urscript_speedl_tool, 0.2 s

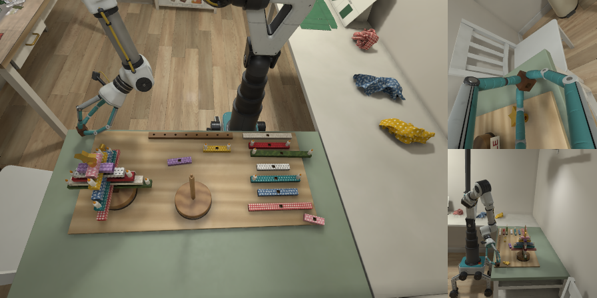R -432 675 465, -69 58 -43, 46 81 35, 18, tips 0 -9 195, 18 4 199, -18 4 199. Base. Camera 740, 8 85 51, 100 -9 0

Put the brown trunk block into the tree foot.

speedl(in_tool([-0.140, -0.114, -0.172, -0.13, -0.10, -1.19]), a=5)
rq_move(251)
set_thumb([0.000, 0.000, 0.000])
set_index([0.000, 0.000, 0.000])
set_middle([0.005, -0.005, 0.000])
set_base([0.000, 0.000, 0.00])
